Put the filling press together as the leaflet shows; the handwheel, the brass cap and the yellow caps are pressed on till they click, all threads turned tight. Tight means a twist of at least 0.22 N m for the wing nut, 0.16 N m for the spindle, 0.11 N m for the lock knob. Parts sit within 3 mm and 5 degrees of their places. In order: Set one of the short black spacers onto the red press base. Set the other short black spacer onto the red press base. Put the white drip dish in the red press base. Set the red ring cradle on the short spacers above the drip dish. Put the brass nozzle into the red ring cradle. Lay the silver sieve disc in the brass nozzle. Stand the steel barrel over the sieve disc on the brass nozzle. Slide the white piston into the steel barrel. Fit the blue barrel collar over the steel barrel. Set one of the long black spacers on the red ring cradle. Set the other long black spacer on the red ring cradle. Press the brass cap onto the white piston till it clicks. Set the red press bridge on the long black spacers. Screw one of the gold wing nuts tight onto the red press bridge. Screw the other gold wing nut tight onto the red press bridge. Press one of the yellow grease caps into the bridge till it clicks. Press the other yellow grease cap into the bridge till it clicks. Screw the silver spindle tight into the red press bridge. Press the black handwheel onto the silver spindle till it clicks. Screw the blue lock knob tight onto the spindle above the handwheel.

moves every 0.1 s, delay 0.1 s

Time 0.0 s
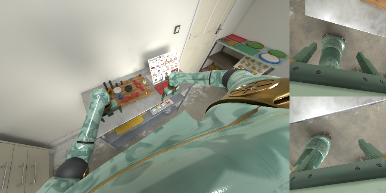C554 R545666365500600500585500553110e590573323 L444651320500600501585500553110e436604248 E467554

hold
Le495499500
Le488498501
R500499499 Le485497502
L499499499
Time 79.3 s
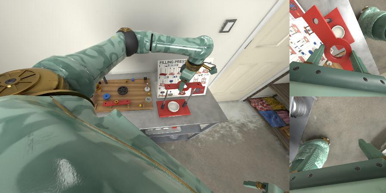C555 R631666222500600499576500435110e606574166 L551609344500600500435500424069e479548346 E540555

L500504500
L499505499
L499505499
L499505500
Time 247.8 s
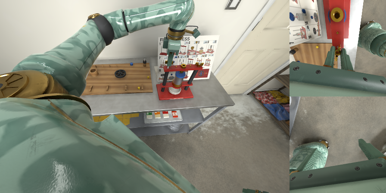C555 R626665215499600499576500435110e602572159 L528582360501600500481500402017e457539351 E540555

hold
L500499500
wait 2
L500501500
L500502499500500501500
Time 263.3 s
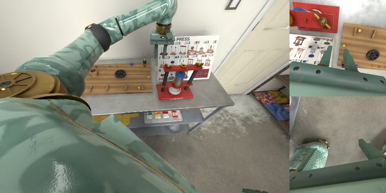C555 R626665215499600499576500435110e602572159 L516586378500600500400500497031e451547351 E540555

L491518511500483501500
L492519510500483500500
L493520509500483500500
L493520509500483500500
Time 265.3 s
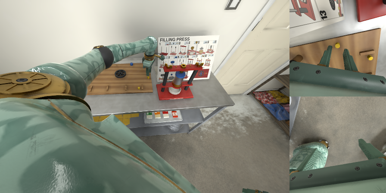C555 R626665215499600499576500435110e602572159 L504629394500600499460499408031e450564347 E540555

hold
hold
L499507500
L499515500501500499500
L499518500
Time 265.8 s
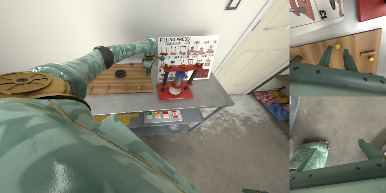C555 R626665215499600499576500435110e602572159 L504632394500600500460500408031e451565347 E540555

L499517500
L500513500
L500510500
hold
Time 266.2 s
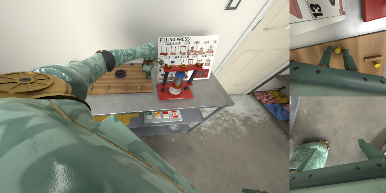C555 R626665215499600499576500435110e602572159 L504639394501600500460500408031e452568345 E540555

L499501500
hold
hold
L500499499500499500468
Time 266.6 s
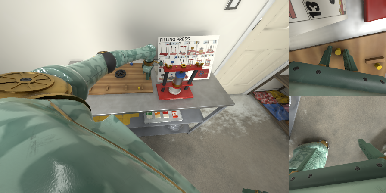C555 R626665215499600499576500435110e602572159 L504640394501600500460501408031e453568345 E540555

hold
hold
hold
hold
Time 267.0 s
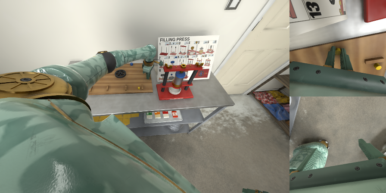C555 R626665215499600499576500435110e602572159 L504639394501600500461501408015e452568345 E540555

hold
L500490500
L501478499
L504468496
L509461493
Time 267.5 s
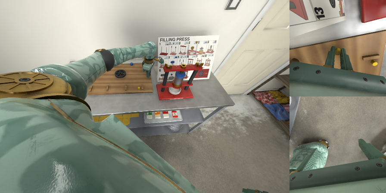C555 R626665215499600499576500435110e602572159 L505631393501600501461501408015e450565347 E540555

L516457489
L522458485
L526460483499499500500
L528463482
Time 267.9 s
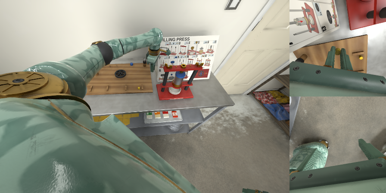C555 R626665215499600499576500435110e602572159 L514613388501600501462501408015e452558349 E540555

L530464480
L530464480
L530463480500499500500
L530463480
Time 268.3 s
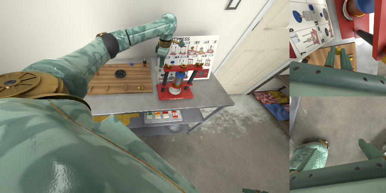C555 R626665215499600499576500435110e602572159 L527597379501600501463501407015e461550349 E540555

L531465480
L532467480
L535471480499499500500
L538475479
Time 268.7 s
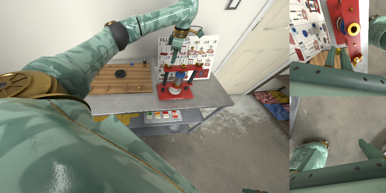C555 R626665215499600499576500435110e602572159 L541583370500600500464500407015e474541347 E540555

L540486481
L539497484
L529504488
L519505493501499499500
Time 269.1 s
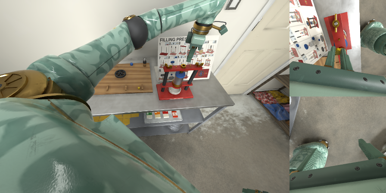C555 R626666215499600499576500435110e602572159 L558580363500600500464500407015e489538339 E540555

L508503497
L502501499500500500500
L499500500
hold
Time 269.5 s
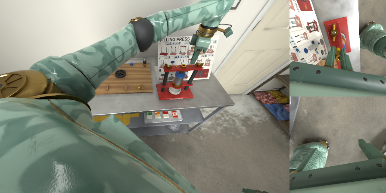C555 R626665215499600499576500435110e602572159 L559581362500600500465500406015e492538338 E540555

hold
L500501500
L500504500
L500505500
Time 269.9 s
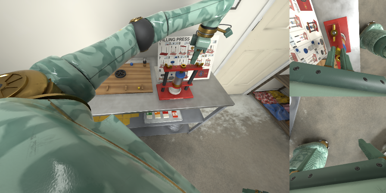C555 R626665215499600499576500435110e602572159 L560582362500600500465500407015e492538338 E540555

L499505500
L499505500
L499505500
L500504500
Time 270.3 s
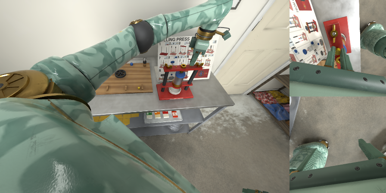C555 R626665215499600499576500435110e602572159 L559585362500600500465500407015e492540338 E540555

L500504500
L499504499
L499504499
L499505500
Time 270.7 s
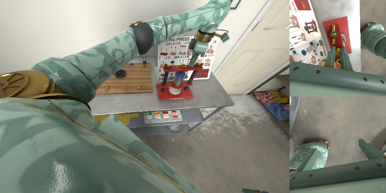C555 R626665215499600499576500435110e602572159 L559586362500600500465500406015e491541338 E540555

L500505500
hold
hold
L500504500
L500507500
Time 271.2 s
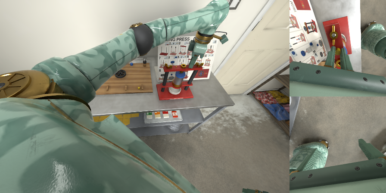C555 R626665215499600499576500435110e602572159 L560587362500600500464500407015e492542338 E540555

L499510500
L499513500
L499513500
hold
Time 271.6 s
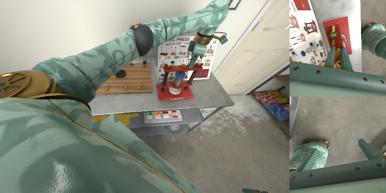C555 R626666215499600499576500435110e603572160 L560588363501600501464501407015e492542339 E540555

hold
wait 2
L500505500
L500499500
L500497500
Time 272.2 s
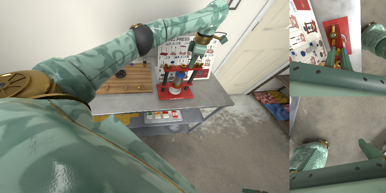C555 R626665215499600499576500435110e602572159 L559588362500600500464500407015e492542338 E540555

hold
hold
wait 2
L499498500500500500510
L499499500500500500509
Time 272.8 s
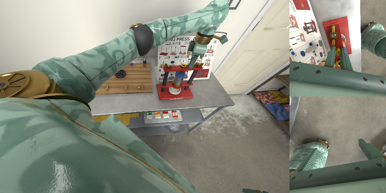C555 R626665215499600499576500435110e602572159 L559588362500600500465500407025e491542338 E540555

hold
hold
hold
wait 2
L498490500
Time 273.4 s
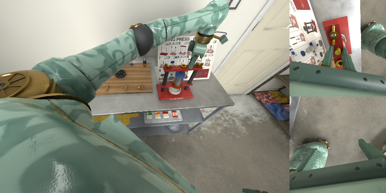C555 R626665215499600499576500435110e602572159 L559588362500600500465500407024e491542338 E540555

L494480500500499500500
L479479500500497500500
L462482501500495500508
L451486503500494500500
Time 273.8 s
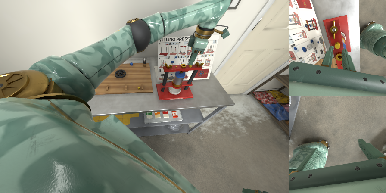C555 R626666215499600499576500435110e602572159 L553580363500600500467500405024e481538344 E540555

L448489503500495500500
L448491501499495500500
L448494501499494501500
L448505502499494501500
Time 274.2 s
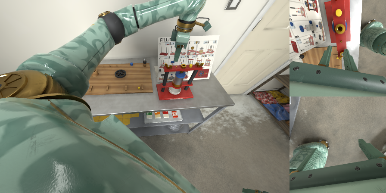C555 R626665215499600499576500435110e602572159 L531576364501600501475501403032e458537350 E540555

L451517502499494501500
L455527502499494501500
L458533502500495501500
L459536502500495500500
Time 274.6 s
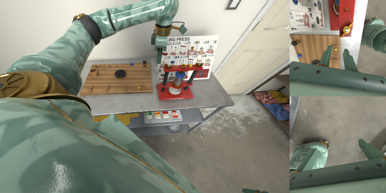C555 R626665215499600499576500435110e602572159 L508586365500600501485501401032e438542350 E540555

L460535502499494500500
L460535502499494500500
L462536502500495501500
L470541501500495501500
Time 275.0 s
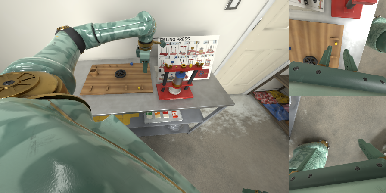C555 R626665215499600499576500435110e602572159 L493600366500600500493500400032e422549346 E540555

L480546501500494500500
L490548501500494500500
L497545500500495500500
L500535500501497500500
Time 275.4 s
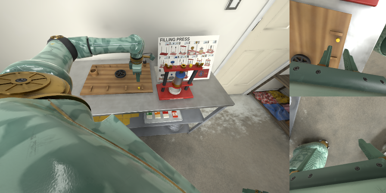C555 R626665215499600499576500435110e602572159 L486621367500600500501500400032e418555343 E540555

L500524500501498500500
L500512500
hold
hold
